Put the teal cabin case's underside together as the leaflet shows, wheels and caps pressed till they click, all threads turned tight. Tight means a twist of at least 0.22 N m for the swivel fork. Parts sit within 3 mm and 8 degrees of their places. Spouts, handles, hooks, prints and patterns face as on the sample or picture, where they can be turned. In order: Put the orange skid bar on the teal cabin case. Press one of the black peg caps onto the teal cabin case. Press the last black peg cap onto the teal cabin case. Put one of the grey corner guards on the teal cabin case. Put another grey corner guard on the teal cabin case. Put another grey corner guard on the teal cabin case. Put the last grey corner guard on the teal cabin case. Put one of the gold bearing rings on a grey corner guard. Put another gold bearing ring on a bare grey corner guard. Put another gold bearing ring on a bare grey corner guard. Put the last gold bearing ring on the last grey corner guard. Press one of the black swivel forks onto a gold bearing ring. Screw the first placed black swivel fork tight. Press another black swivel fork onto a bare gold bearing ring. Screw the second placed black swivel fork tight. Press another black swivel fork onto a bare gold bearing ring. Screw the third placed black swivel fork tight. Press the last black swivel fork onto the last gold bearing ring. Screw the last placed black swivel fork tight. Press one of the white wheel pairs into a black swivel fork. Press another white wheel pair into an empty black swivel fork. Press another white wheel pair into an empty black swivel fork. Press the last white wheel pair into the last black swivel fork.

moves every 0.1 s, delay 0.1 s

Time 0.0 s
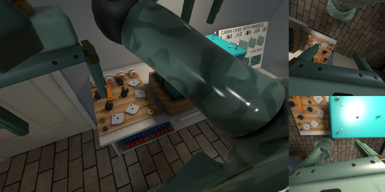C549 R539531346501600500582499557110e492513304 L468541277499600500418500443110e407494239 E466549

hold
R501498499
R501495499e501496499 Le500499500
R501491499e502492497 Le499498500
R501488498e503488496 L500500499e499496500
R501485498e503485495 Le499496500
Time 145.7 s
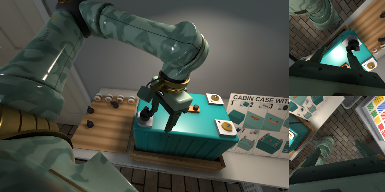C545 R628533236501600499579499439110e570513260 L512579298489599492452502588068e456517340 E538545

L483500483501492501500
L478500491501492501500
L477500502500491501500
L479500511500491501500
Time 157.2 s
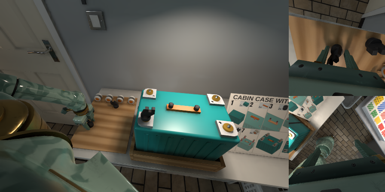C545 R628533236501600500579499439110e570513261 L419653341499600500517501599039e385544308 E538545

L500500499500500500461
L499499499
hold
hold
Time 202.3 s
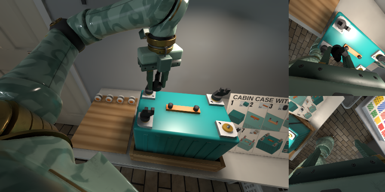C545 R628533236501600499579499439110e570513261 L514564322499600500598501520034e450529343 E538545

L537500483501519499500
L538501483500519499500
L538502483500519499500
L538502484500519499500
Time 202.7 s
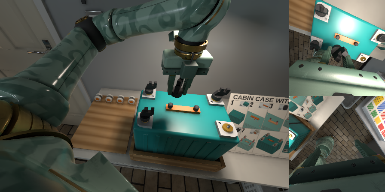C545 R628533235501600499579499439110e570513260 L530565315499600500600501493034e468530341 E538545

L537502484500519499500e539504489
L536502485500519499500e538503487
L535502485500519499500
L535503486500520499500
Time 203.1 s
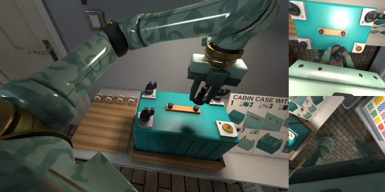C545 R628533236501600499579499439110e570513261 L545566309499600500594501465034e484531336 E538545

L534503487500519499500
L532503487500519499500e529503483
L531502488501519499500
L528502489501519499500
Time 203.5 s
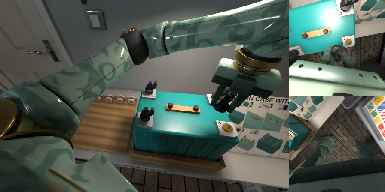C545 R628533235501600499579499439110e570513260 L557567304499600500582501443034e494533330 E538545

L524503490500518499500
L517504494500516499500e514503489
L510503497500512499500
L504501499500507500500
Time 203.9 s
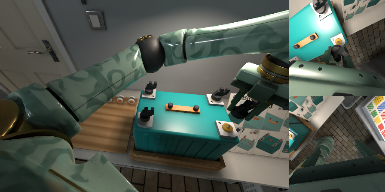C545 R628533235501600499579499439110e570513261 L568569300499600501563501423034e503535323 E538545

L501500500500503500500
hold
hold
hold
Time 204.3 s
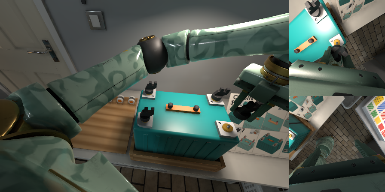C545 R628533235501600500579499439110e570513260 L569569300499600501560501420034e504535323 E538545

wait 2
L499507499
L499515499
L500526500500501500500
L500531500
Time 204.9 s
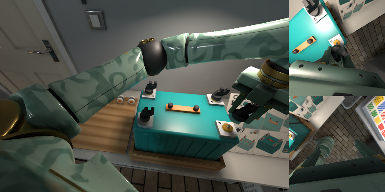C545 R628533235501600500579499439110e570513261 L569572299499600501560501420034e504538323 E538545

L499527500500501500500
L499518499
L500510499
L500507499
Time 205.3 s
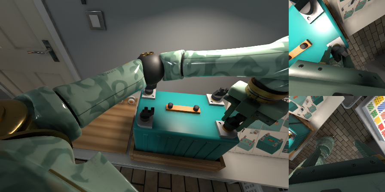C545 R628533235500600500579499439110e570513260 L569583299499600500559501419034e503547323 E538545

L500503500
hold
hold
L500500500500519500500
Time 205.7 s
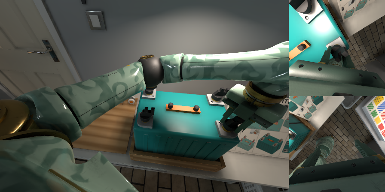C545 R628533235501600500579499439110e570513261 L569585299499600501559501419034e503548323 E538545

L500499500500539500500
L500499500500549499500e501508497
L500499500500549499500e500503499
L500499500500549500500e500500500
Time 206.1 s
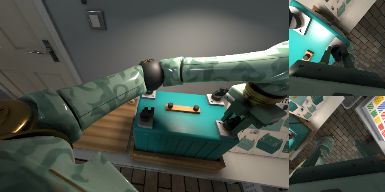C545 R629533236500600499579499439110e570513261 L569585299499600501510501400034e504551322 E538545

L500499500500549500500e501499500
L500499500500549500500
L500499500500545500500
L500499499500529500500
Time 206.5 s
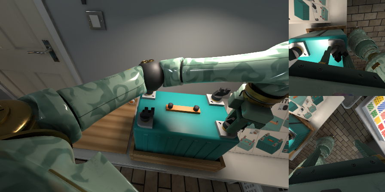C545 R628533236500600500579499439110e570513261 L569585299499600501443500418034e504553321 E538545

L500499499500512500500
hold
hold
L500499499500499500535
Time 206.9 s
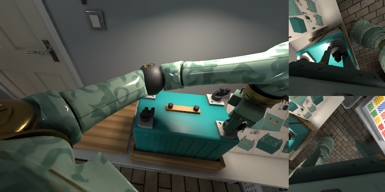C545 R628533236501600499579499439110e570513260 L569585299499600501429500429034e504553321 E538545

L500499499500496500500
L500499500500478500500
L499500500500458500500
L499500500500447500500
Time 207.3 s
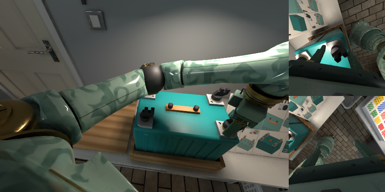C545 R628533236500600500579499439110e570513261 L569585299499600501446500416069e504550322 E538545

L499499499500445500500
L500499500500445499500
L500499500500445499500
L500500500500445500500
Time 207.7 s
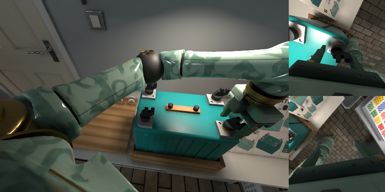C545 R628533236500600500579499439110e570513261 L569585300499600501521501402069e502542324 E538545

L499499499500445500500
L499499499500445500500
L500499500500445500500
L500500500500445500500
